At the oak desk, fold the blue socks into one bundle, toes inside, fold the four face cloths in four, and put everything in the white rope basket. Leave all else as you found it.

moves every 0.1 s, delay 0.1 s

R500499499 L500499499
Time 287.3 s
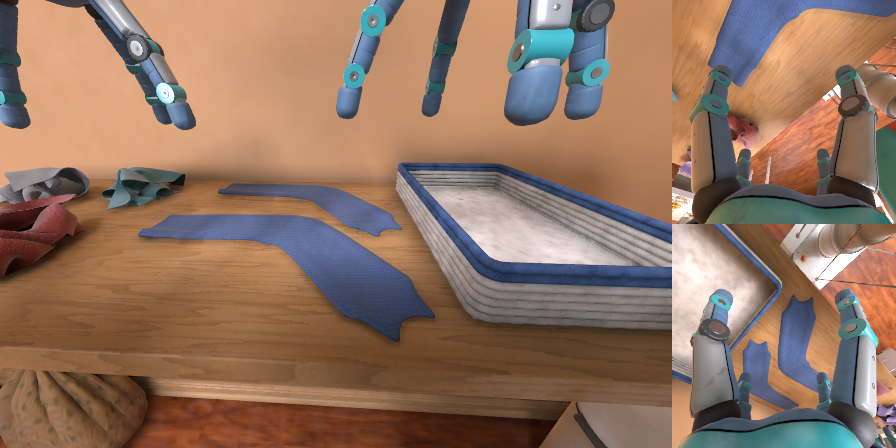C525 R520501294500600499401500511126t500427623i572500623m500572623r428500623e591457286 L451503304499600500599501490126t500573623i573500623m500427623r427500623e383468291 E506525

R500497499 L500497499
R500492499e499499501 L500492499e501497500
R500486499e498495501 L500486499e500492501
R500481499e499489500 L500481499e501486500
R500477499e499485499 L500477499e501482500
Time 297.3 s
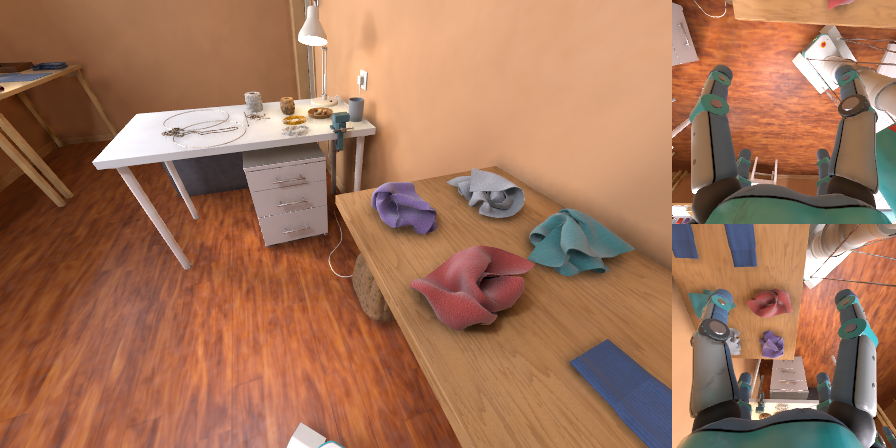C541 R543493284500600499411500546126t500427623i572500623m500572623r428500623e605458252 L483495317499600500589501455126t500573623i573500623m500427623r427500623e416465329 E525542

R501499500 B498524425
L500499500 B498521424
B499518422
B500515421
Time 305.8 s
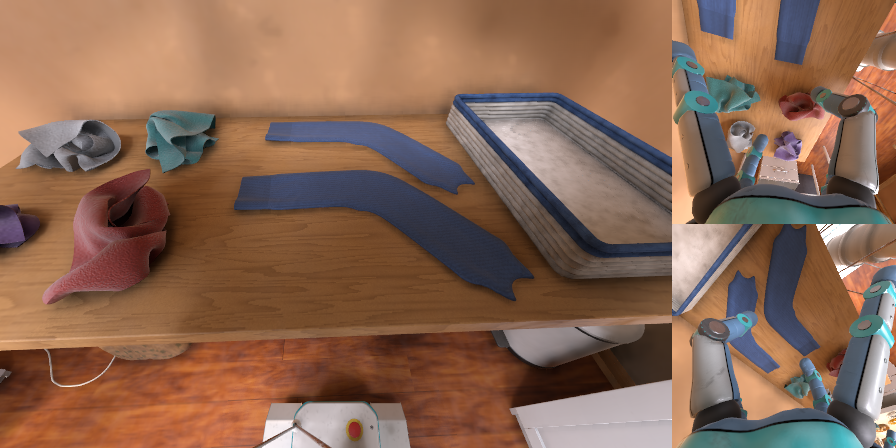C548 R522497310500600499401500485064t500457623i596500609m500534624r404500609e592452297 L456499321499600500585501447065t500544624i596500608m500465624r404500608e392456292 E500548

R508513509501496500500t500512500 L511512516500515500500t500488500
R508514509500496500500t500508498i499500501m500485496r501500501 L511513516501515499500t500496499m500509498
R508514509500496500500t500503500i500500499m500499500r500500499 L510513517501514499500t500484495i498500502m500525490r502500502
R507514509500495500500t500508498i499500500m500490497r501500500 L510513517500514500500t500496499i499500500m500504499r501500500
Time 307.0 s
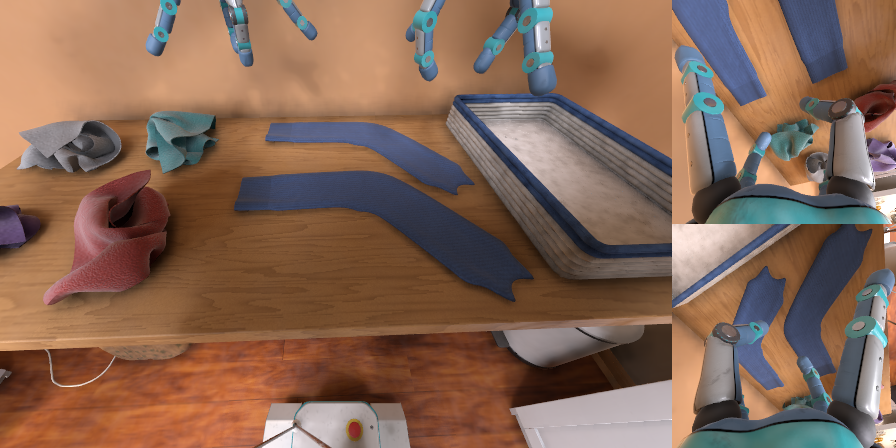C548 R532519324500600500406500467049t500469623i593500611m500531623r407500611e598464295 L470519344500600500537500407050t500531623i593500612m500469623r408500612e412466300 E500548

R508523511500495500500e502517498 L510522518500514500500i502500498r498500498
R507526511500495500500 L510525518500514500500i505500496r498500498
R507528511500495500500 L509528518501514500500r498500498
R507527510500495500500 L508527516501512500500
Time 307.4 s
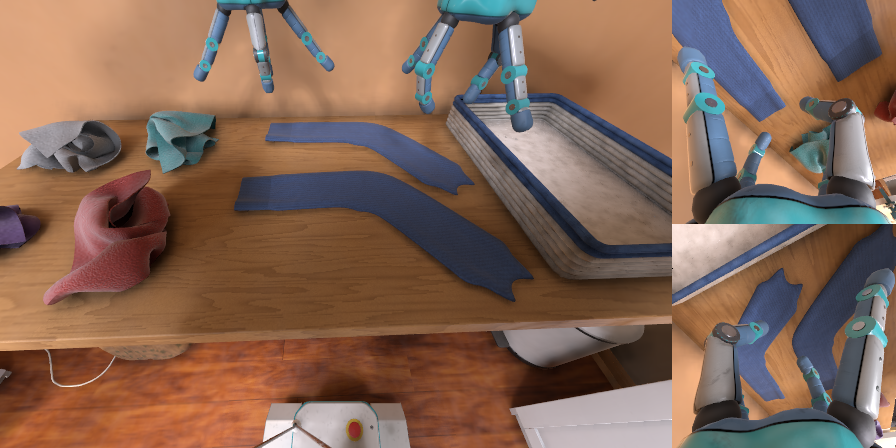C548 R536530329500600500409500460049t500469623i593500611m500531623r407500611e599471294 L474530352500600499516499401050t500531623i592500612m500469623r409500613e421471301 E500548

R506524509501495500500 L507524513501510500500
R505518507501496500500 L506518510501509500500r496500497
R503513504 L504513508501507500500
R502506502500499500500 L502506504
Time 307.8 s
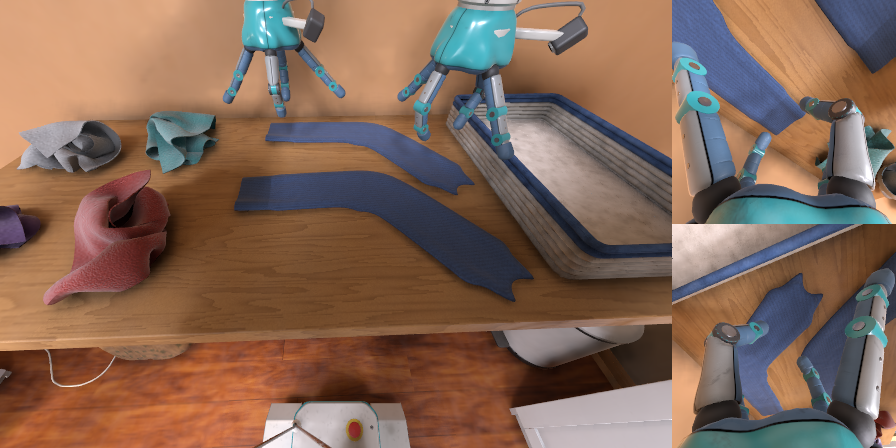C548 R538540333500600500411500454049t500469623i593500611m500531623r407500611e598476294 L477540358500600500501500400050t500531623i596500609m500469623r409500613e432476301 E500548

Lr497500497
L500498499500500500500r497500497
Lr497500497
Lr498500498
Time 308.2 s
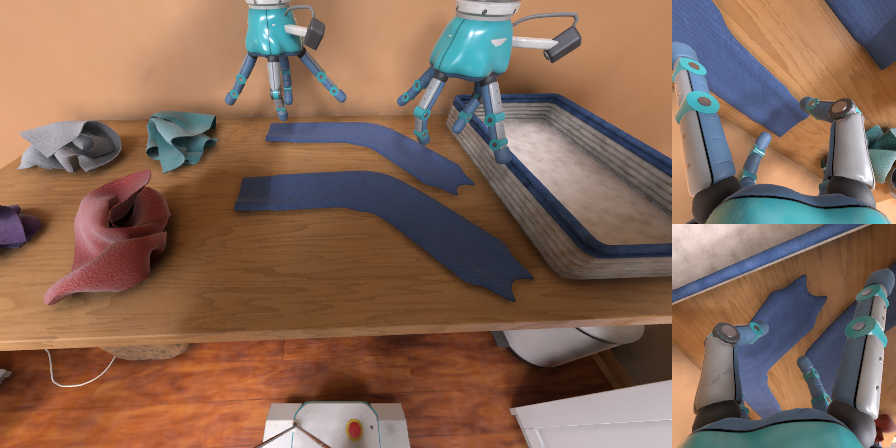C548 R539541333500600500412500453049t500469623i593500611m500531623r407500611e598477293 L477541358500600500500500400050t500531623i596500609m500469623r407500612e435477300 E500548

hold
hold
R499497498 L500498498r496500496
L500497498
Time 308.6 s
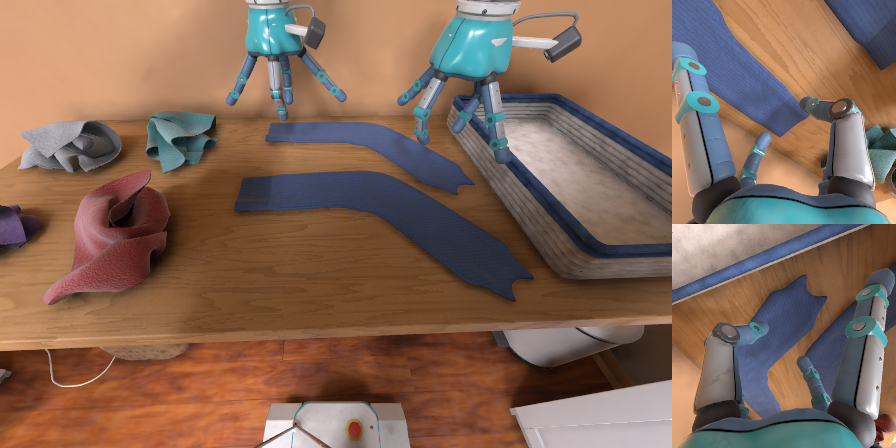C548 R538541333500600500412500453049t500469623i593500611m500531623r407500611e598477293 L477541358500600500500500400050t500531623i596500609m500469623r408500613e435477300 E500548

R500497499
hold
hold
hold
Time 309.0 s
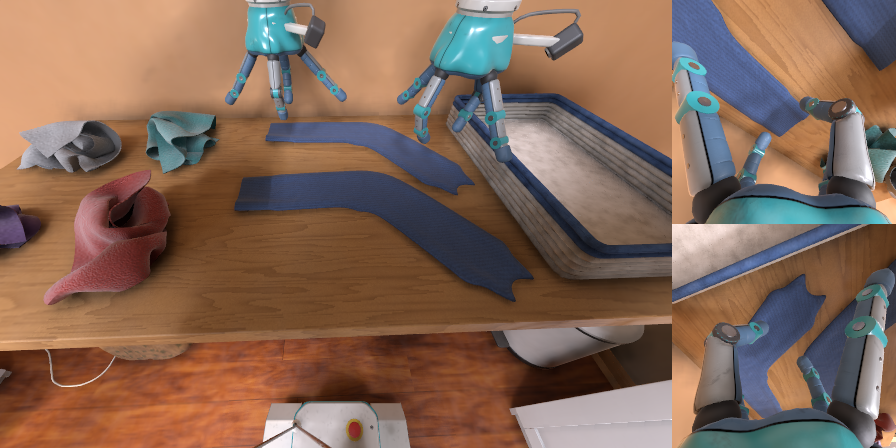C548 R538540333500600500412500453049t500469623i593500611m500531623r407500611e598477294 L477541358500600500500500400050t500531623i596500609m500469623r408500612e434476300 E500548

R500502499t500504499i503500497m500495499r497500497 L499501500t500497499m500505499
R500506499t500516495i501500499m500478492r499500499 L498505502t500485495i499500501m500522492r498500498
R499511499t500505499i503500497m500494499r497500497 L497510504t500496499i500500499m500506499r496500496
R499515499t500515494i501500499m500479491r499500499 L496513505t500484494i499500501m500522490r498500498
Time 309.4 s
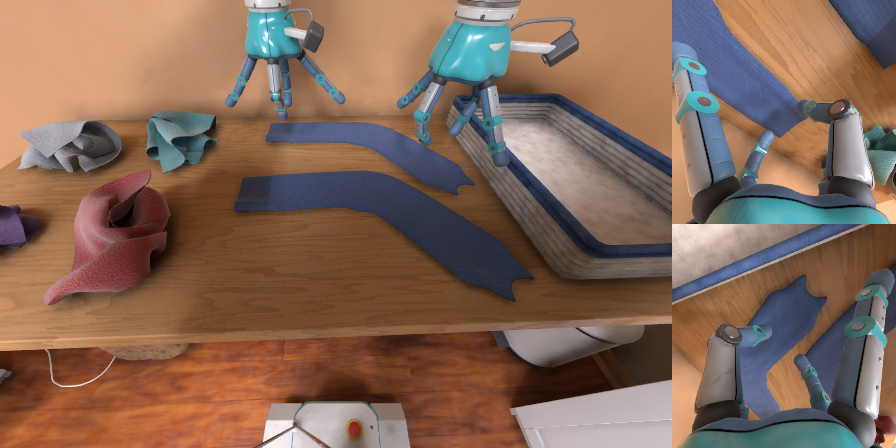C548 R538543333500600500412500453027t500479621i593500612m500519620r407500612e598479293 L476543359500600500500500400028t500522620i595500610m500481619r408500613e436478300 E500548

R499517499t500494503i503500497m500509504r497500497 L495515506t500505503i501500499m500491504r498500498
R499516500 L495515505i503500497
R499512500m500513505 L496511504i503500498
R499507499t500496501i506500495 L497506503
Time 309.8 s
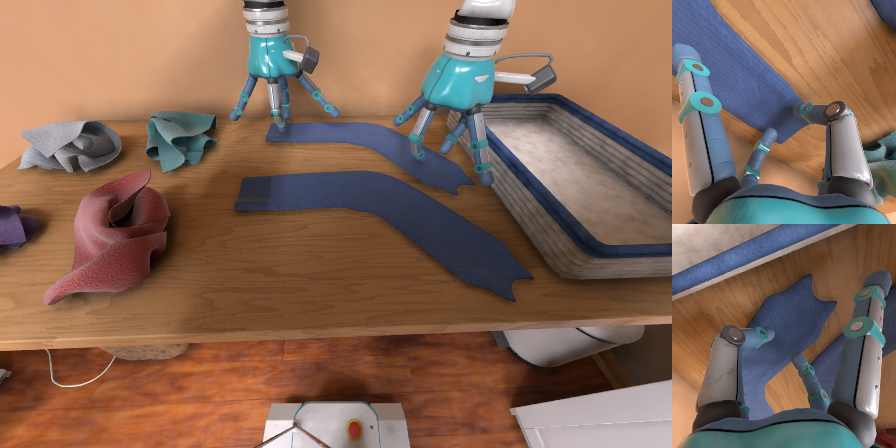C548 R538550333500600500412500453035t500475623i592500612m500523622r408500612e597482293 L474549362500600500500500400035t500525623i594500610m500477622r410500614e441480299 E500548

R500503499 L499502501r496500497
Ri503500497
Ri502500498
Lr497500497
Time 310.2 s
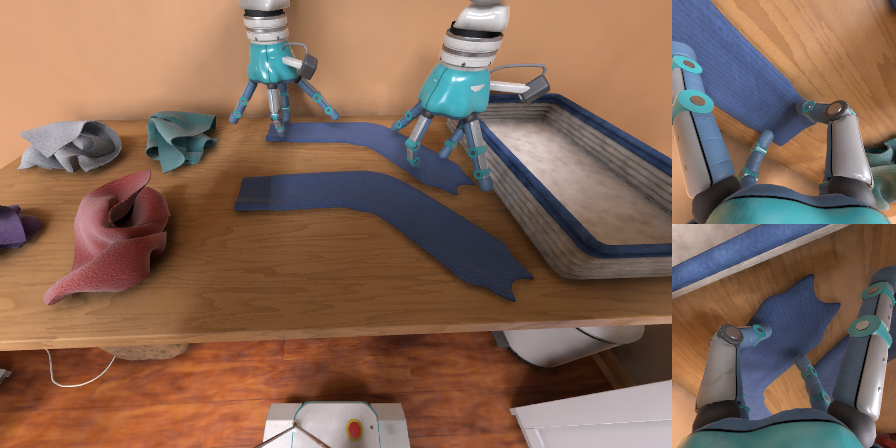C548 R538552333500600500412500453041t500473623i595500610m500527623r408500612e596483293 L474551362500600500500500400041t500527623i596500608m500473623r408500612e444481298 E500548

Ri503500497 Lr497500497
R500499499 L500500499r497500497
R500500499 Lr498500498
Ri502500498 L501500499
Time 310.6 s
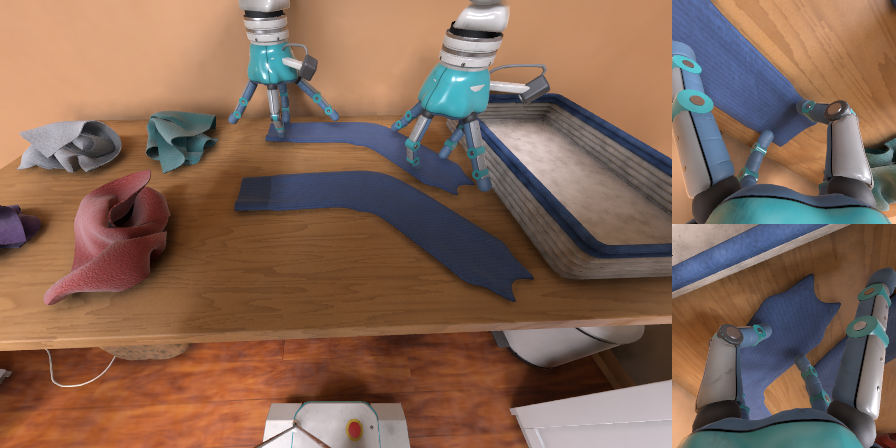C548 R538552333500600500412500453041t500473623i594500610m500527623r408500612e596483293 L474551362500600500500500400041t500527623i596500608m500473623r407500612e444481298 E500548

R500500499
R500499499 Lr498500498
Lr498500498
Lr498500498
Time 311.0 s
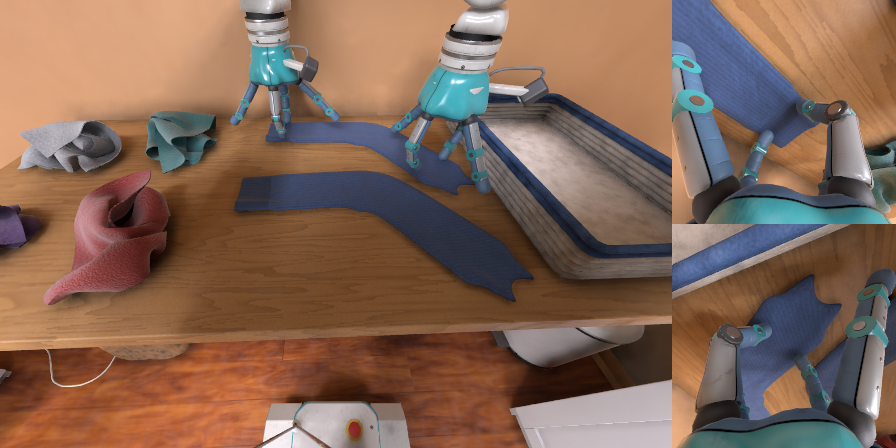C548 R538552333500600500412500453041t500473623i594500611m500527623r408500612e596484293 L474551362500600500500500400041t500527623i596500608m500473623r409500613e445481298 E500548

R500499499i502500498 L499499499
R500501499 L499500499
L500501499r496500497
Ri502500498
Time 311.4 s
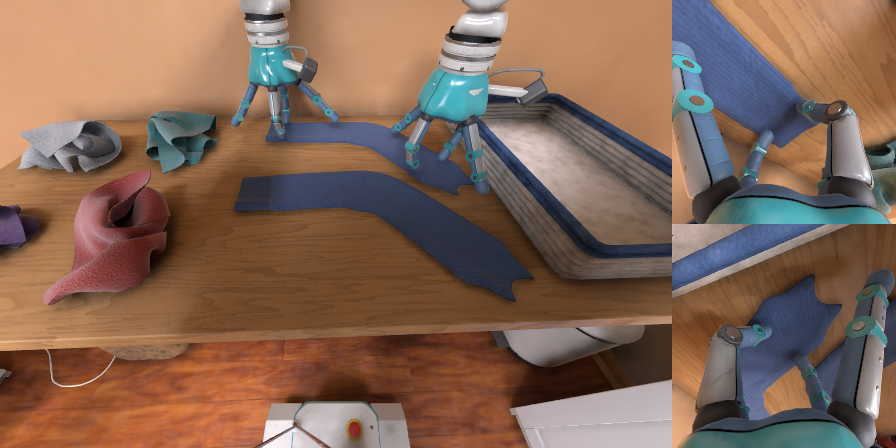C548 R538553333500600500412500453041t500473623i593500611m500527623r408500612e596484293 L474552362500600500500500400041t500527623i596500608m500473623r410500614e445482298 E500548

hold
L500498499r497500497
Ri502500498 Lr497500497
R500499499 L500499499r497500497
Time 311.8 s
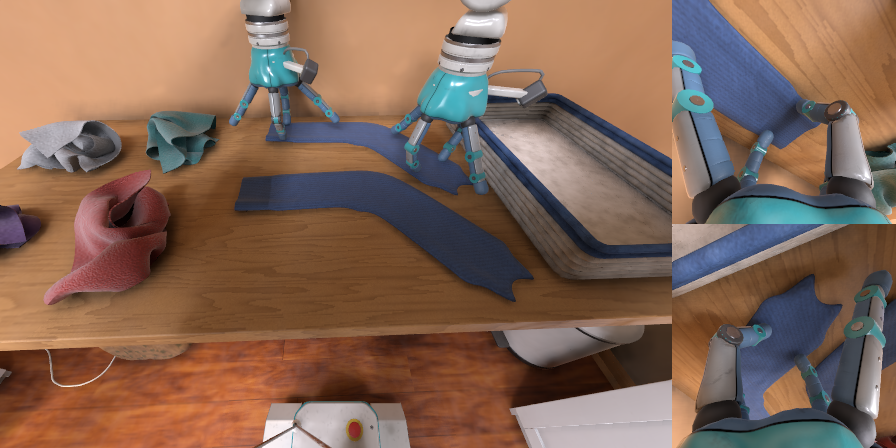C548 R538553333500600500412500453041t500473623i592500612m500527623r408500612e596484293 L474552362500600500500500400041t500527623i596500608m500473623r407500611e446482298 E500548

R500500499i504500496 L500500499r498500498
L500500499
R500500500
Lr498500498
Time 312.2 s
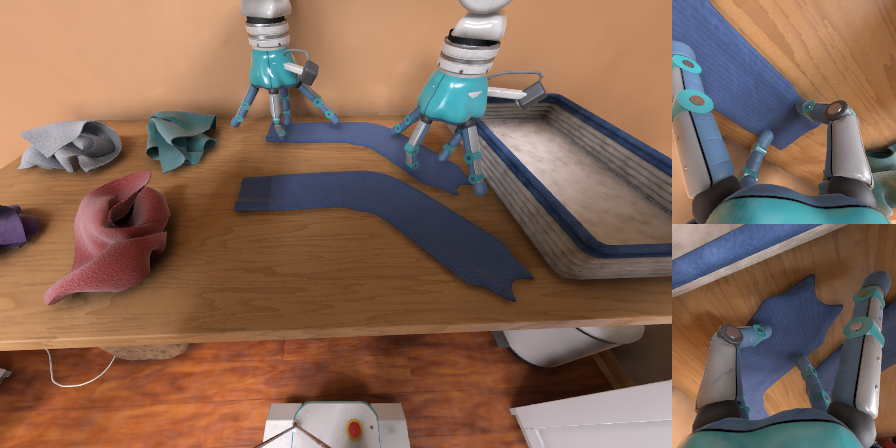C548 R538553333500600500412500453041t500473623i592500612m500527623r408500612e596484293 L474553362500600500500500400041t500527623i596500608m500473623r408500612e446482298 E500548

Lr498500498
Lr498500498
R500499499 L500499499
R500500499 L500500499
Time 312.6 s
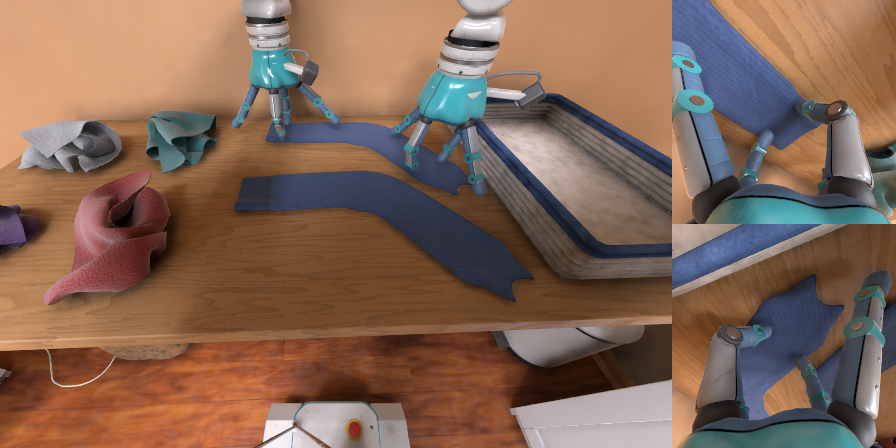C548 R538554333500600500412500453041t500473623i592500612m500527623r408500612e596484293 L474553363500600500500500400041t500527623i596500608m500473623r410500614e447482297 E500548

L500500499r496500497
hold
hold
Rm500501500 Lr497500497
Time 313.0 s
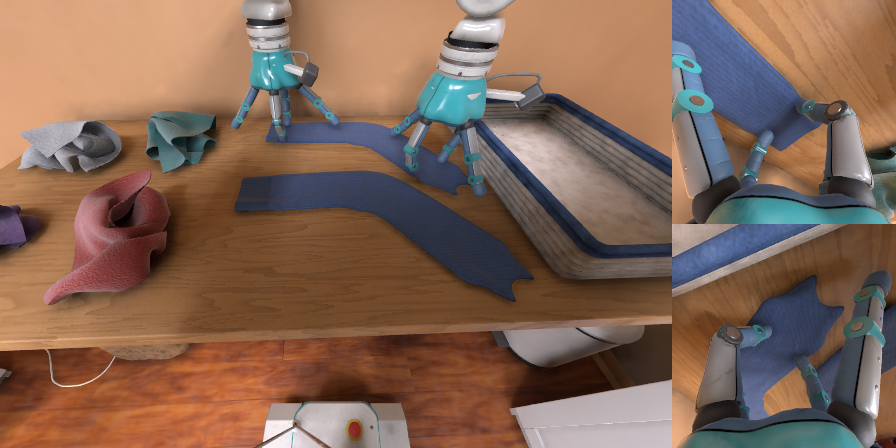C548 R538554333500600500412500453041t500473623i592500612m500527623r408500612e596485293 L474553363500600500500500400041t500527623i596500608m500473623r408500612e447482297 E500548

Lr497500497
Lr497500497
R500499499 L500499499r498500498
R500500499t500499500 L500500499
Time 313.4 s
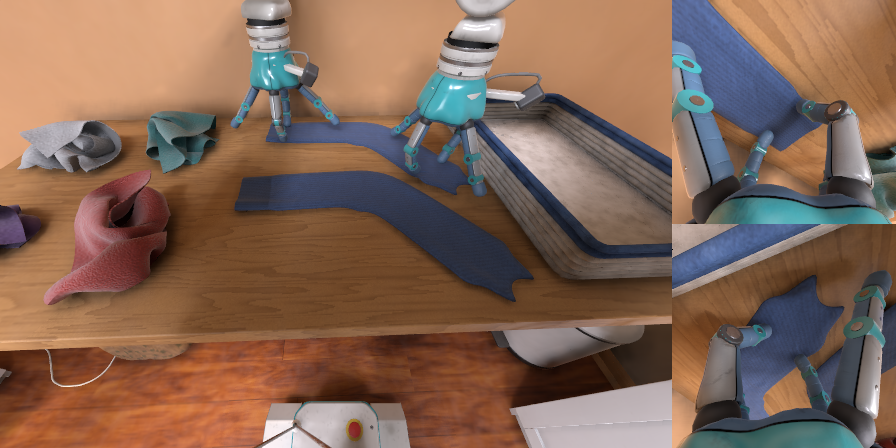C548 R538554333500600500412500453041t500473623i592500612m500527623r408500612e596485293 L474553363500600500500500400041t500527623i596500608m500473623r407500612e447482297 E500548

R500501499 L500500499
Lr498500498
Lr498500498
Lr498500498
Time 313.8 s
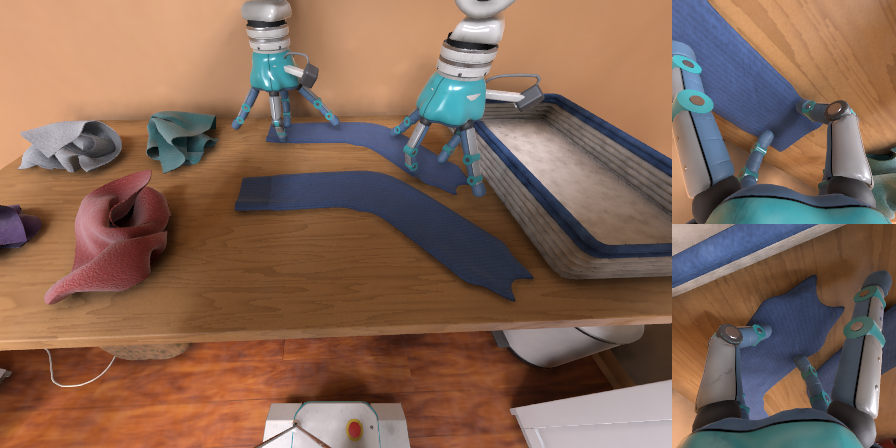C547 R538554333500600500412500453041t500473623i592500612m500527623r408500612e596485293 L474553363500600500500500400041t500527623i596500608m500473623r409500613e448482297 E500548

Rm500502501
L500500499
L500501499r496500497
hold
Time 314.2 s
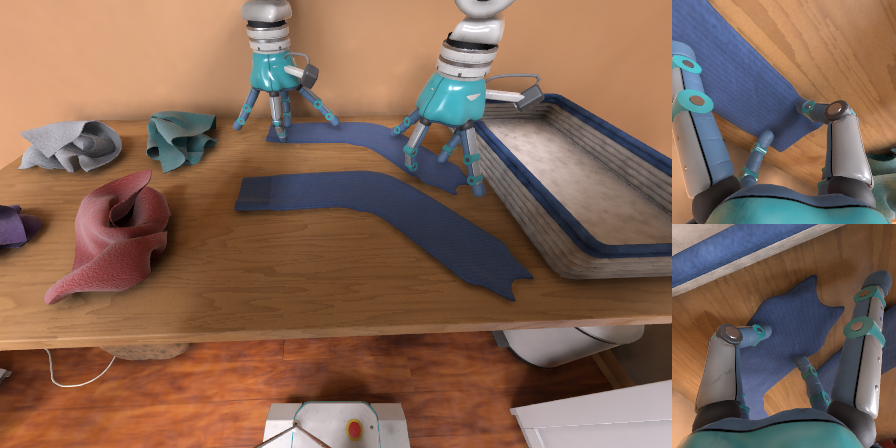C547 R538554333500600500412500453041t500473623i592500612m500527623r408500612e596485293 L474554363500600500500500400041t500527623i596500608m500473623r410500614e448482297 E500548

hold
Rt500503501m500497501r496500496 Lt500495500m500504500r495500496
Rt500504500m500496500
Rt500505500m500496500 Lt500495500m500505500
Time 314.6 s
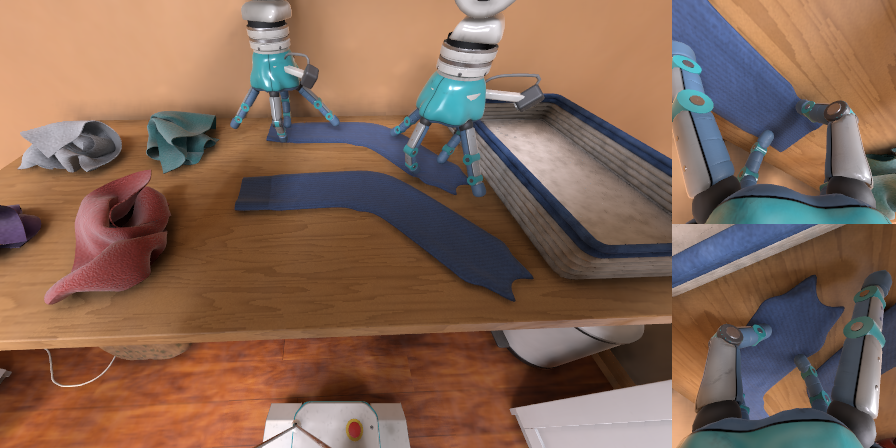C547 R538554333500600500412500453039t500474623i592500612m500526623r408500612e596485293 L474554363500600500500500400038t500525623i596500608m500474623r406500611e449482297 E500548

Rt500506500m500495500 Lt500495500m500504500
Rm500495500 Lt500495500m500504500
Rt500505500 Lt500495500m500504500
Rt500505500m500495500 Lt500495500m500504501
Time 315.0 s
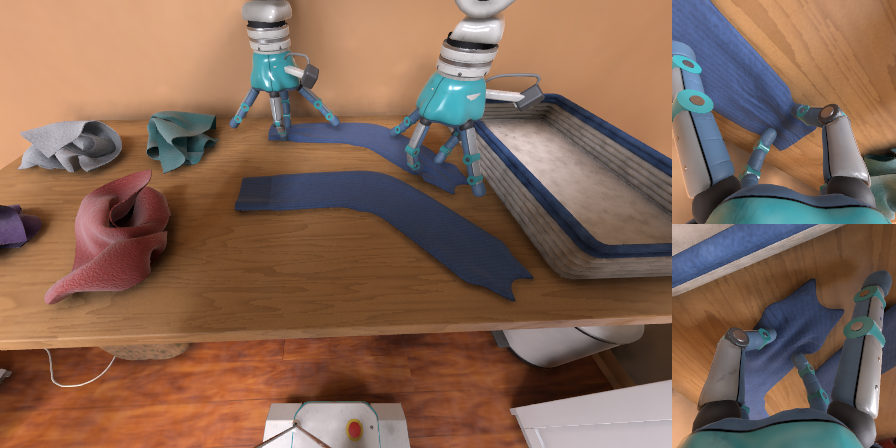C547 R538554333500600500412500453028t500480623i592500612m500521623r408500612e596485293 L474554363500600500500500400027t500519623i596500608m500479623r405500610e449482297 E500548

Rt500505500m500496500 Lt500495500m500504501
Rt500505500m500496500 Lt500495500m500504500
Rt500505500m500496500 Lt500495500m500505500
Rt500505500m500496500 Lt500495500m500505500
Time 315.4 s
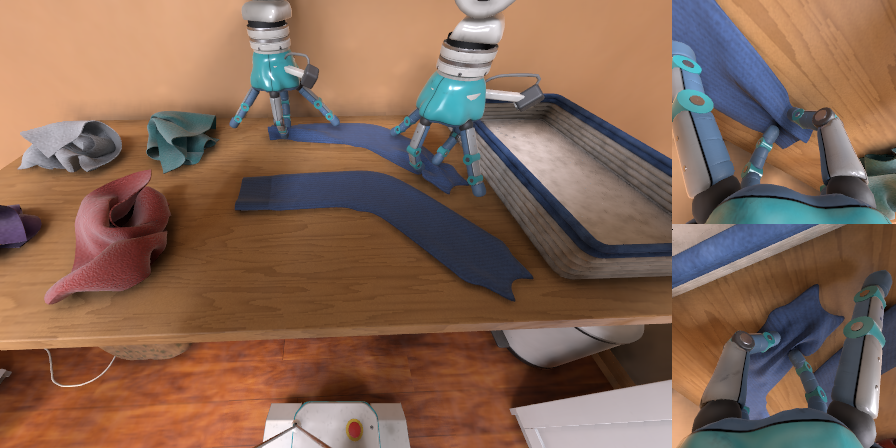C547 R538554333500600500412500453018t500486623i592500612m500517623r408500612e596485293 L474554363500600500500500400017t500513623i596500608m500483623r405500610e449482297 E500548

Rt500504500m500496500 Lt500495500
Rt500504500m500496500 Lt500495500m500504500
Rt500504500m500496500 Lt500495500m500504500
Rt500504500m500496500 Lt500495500m500504500
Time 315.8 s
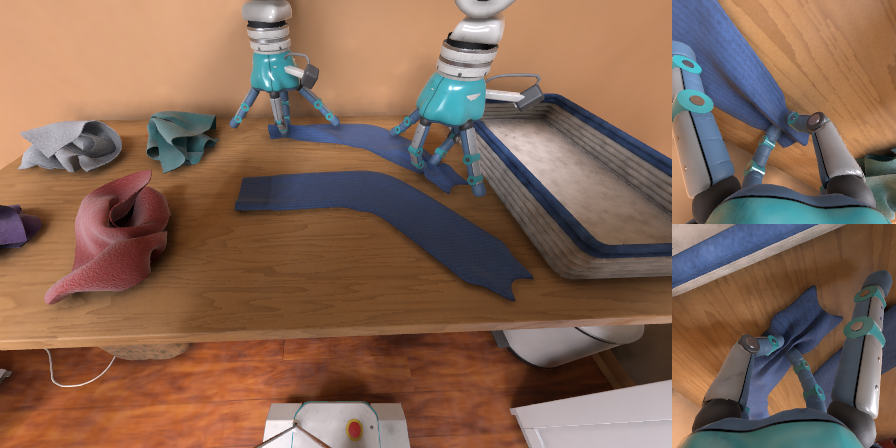C547 R538554333500600500412500453008t500491623i592500612m500513623r408500612e596485293 L474554363500600500500500400006t500507623i596500608m500488623r405500610e449482297 E500548

Rt500504500m500496500 Lt500495500m500504500
Rt500505500m500495500 Lt500495500m500505500
Rt500505500m500495500 Lt500497499m500502499
Rt500506500m500496500 Lt500484489i498500502m500522486r501500500
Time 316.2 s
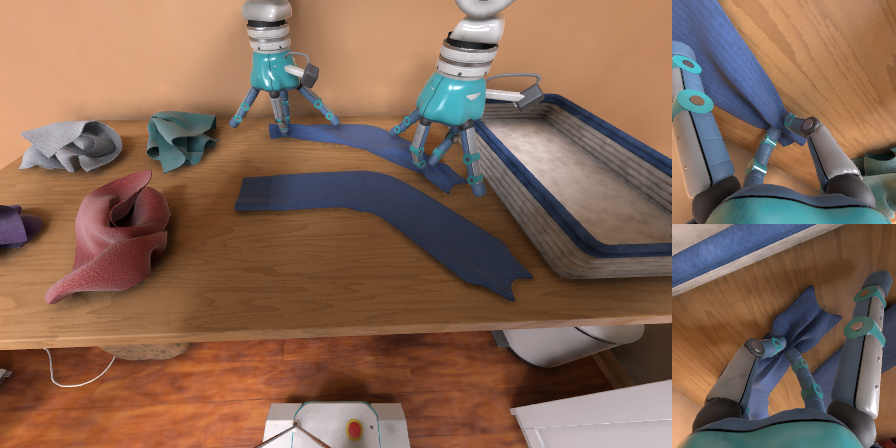C547 R538554334500600500412500453003t500494624i592500612m500511624r408500612e596485293 L474553363500600500500500400002t500505625i596500608m500489624r405500610e449482297 E500548

Rt500515491i503500498m500479487r497500498 Lt500472477i495500504m500538467r503500502
Rt500528477i501500500m500462467r499500500 Lt500465466m500544451r505500504
Rt500536464i497500502m500454447r503500502 Li495500504r505500504
Rt500535465i494500504m500455449r506500504 Li495500504r504500503
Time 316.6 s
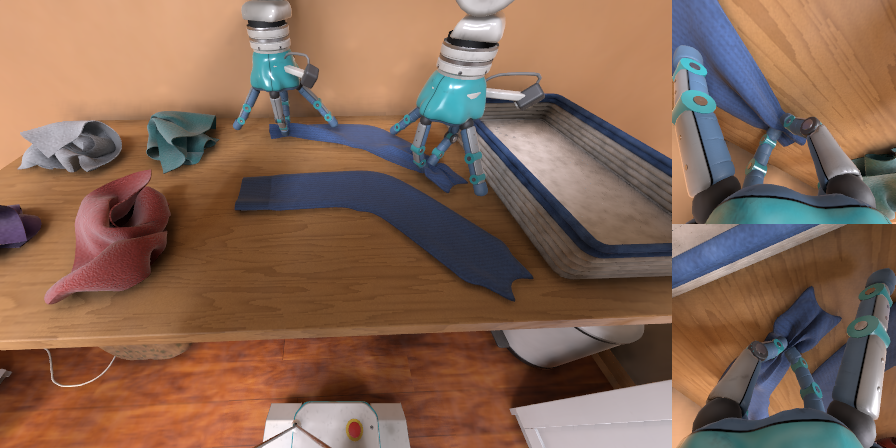C547 R538554334500600500412500453001t500496624i593500611m500510624r407500611e596485293 L474553363500600500500500400000t500503624i592500612m500489623r411500615e449482297 E500548

Rt500535466i494500504r506500504 Li495500504
Ri497500502r503500502 Li494500504r502500501
Li494500504
Ri501500499r499500499 Li494500504
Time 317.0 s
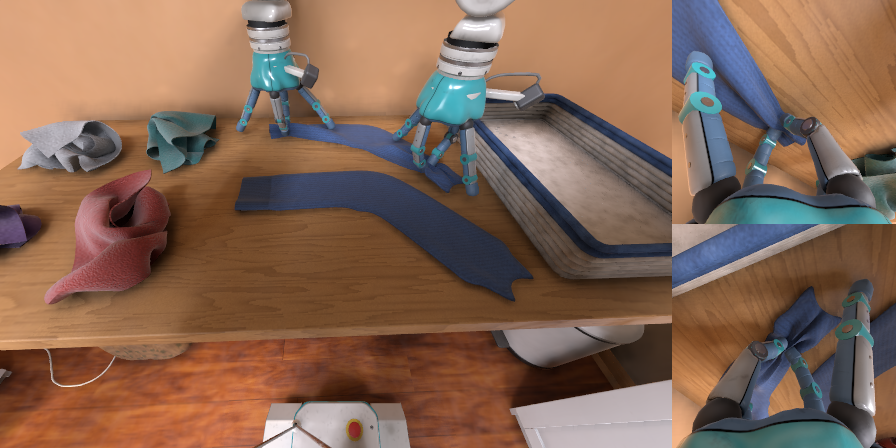C547 R538554334500600500412500453000t500496624i583500618m500510624r417500619e596485293 L474553363500600500500500400000t500503623i587500616m500489623r416500618e449482297 E500548

Li494500503
Li494500503r497500498
Ri503500498r497500498
Li495500502
hold
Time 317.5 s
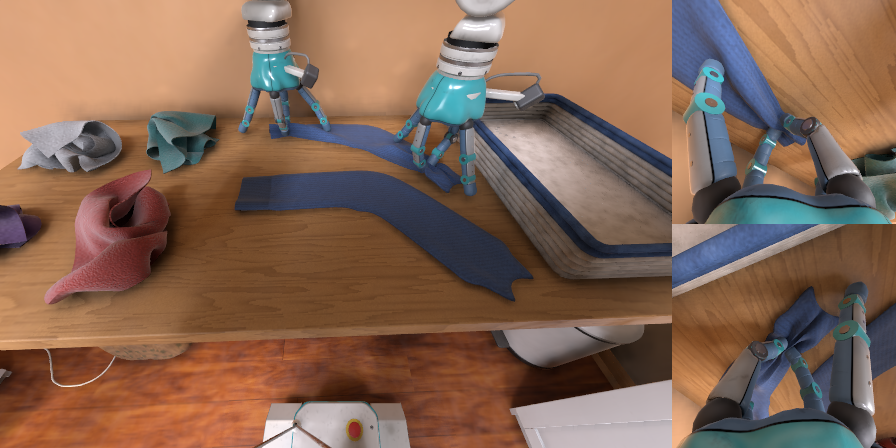C547 R538554334500600500412500453000t500496624i581500620m500510624r419500620e596485293 L474553363500600500500500400000t500503623i578500620m500489623r418500620e449482297 E500548

hold
hold
hold
hold
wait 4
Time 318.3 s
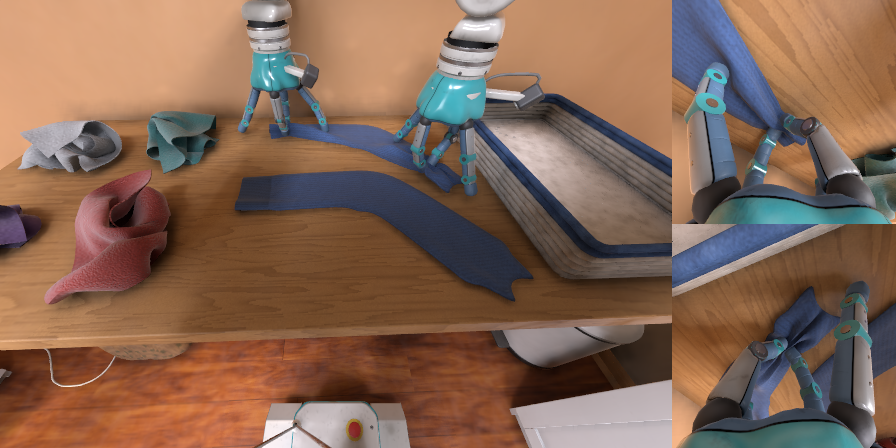C547 R538554334500600500412500453000t500496624i582500619m500510624r418500620e596485293 L474553363500600500500500400000t500503623i576500621m500489623r418500619e449482297 E500548

hold
hold
hold
hold
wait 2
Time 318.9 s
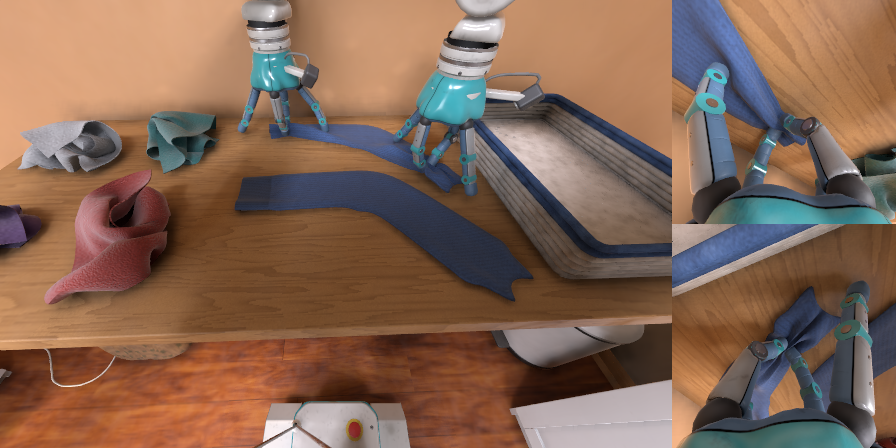C547 R538554334500600500412500453000t500496624i582500619m500510624r418500619e596485293 L474553363500600500500500400000t500503623i576500621m500489623r418500619e449482297 E500548

R500497499 L500497498
R500493498 L500493498
R499487499 L499487498
R499482498 L499481498
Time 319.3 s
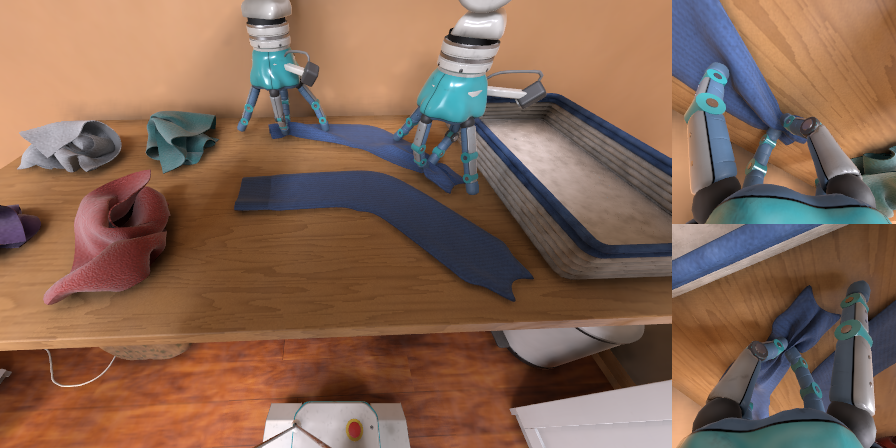C548 R538553333500600500412500453000t500496624i582500619m500510624r418500619e596484293 L474553362500600500500500400000t500503623i576500621m500489623r417500619e446482298 E500548

R500479497 L500478497
R500478497 L501477496
R500477497 L500476495
R501476495500499500500 L500475494500499500500
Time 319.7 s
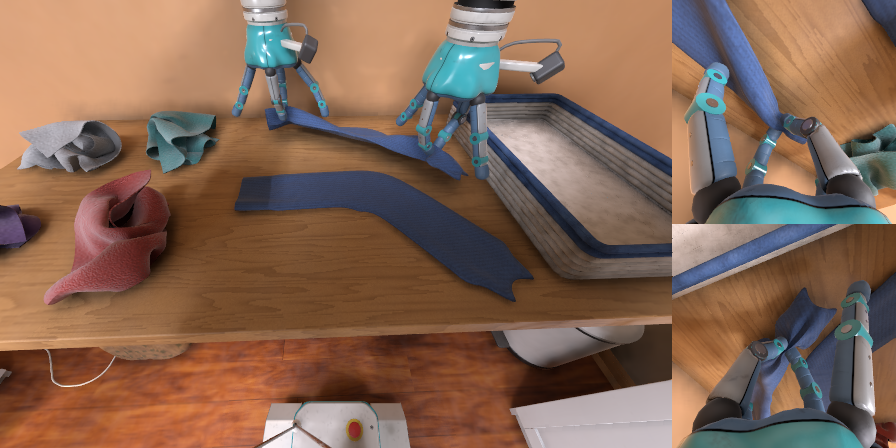C548 R537545333500600500412500453000t500496624i582500619m500510624r418500619e597480293 L474544362500600500500500400000t500503623i576500621m500489623r417500619e438478300 E500548

R501475493 L501475491
R502475492500499500500e506485500 L501474489500499500500
R502476491500499500500e507486499 L501476488
R502478490e508488498 L501478487499499500500
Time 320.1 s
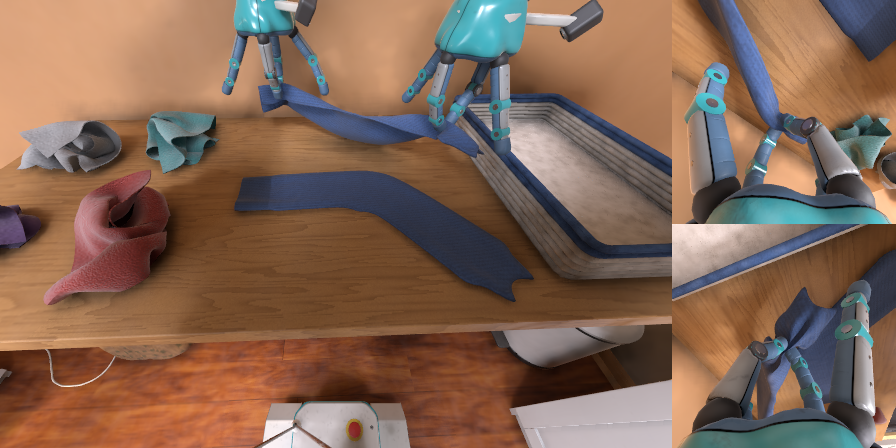C548 R538535330500600500412500452000t500496624i583500619m500510624r417500619e600474293 L474534358500600500501500400000t500503623i576500621m500489623r417500619e431473301 E500548

R503481489500499500500 L501481485499498500500
R502485488500498500500 L501484484
R502488487 L501488484500499500500
R502491486500499500500 L501491483
